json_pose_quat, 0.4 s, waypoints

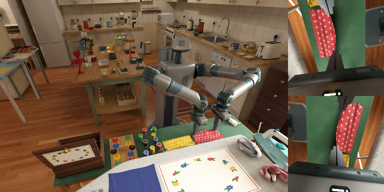R 585 -115 834, 1 0 -100, 100 -6 1, 2. L 594 42 833, 0 -1 -100, -100 6 0, 2. Base. Camera 1226 -654 1633, -81 23 -54, 29 96 -3
{"right": {"position": [0.585, -0.115, 0.834], "rotation": [0.001, 0.728, 0.685, 0.002], "gripper": 0.002}, "left": {"position": [0.594, 0.042, 0.833], "rotation": [0.002, 0.686, -0.727, 0.004], "gripper": 0.002}, "base": [0.000, 0.000, 0.000]}

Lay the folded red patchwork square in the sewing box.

{"right": {"position": [0.606, -0.119, 0.936], "rotation": [0.002, 0.728, 0.685, 0.002], "gripper": 0.000}, "left": {"position": [0.614, 0.039, 0.936], "rotation": [0.003, 0.689, -0.725, 0.003], "gripper": 0.003}}
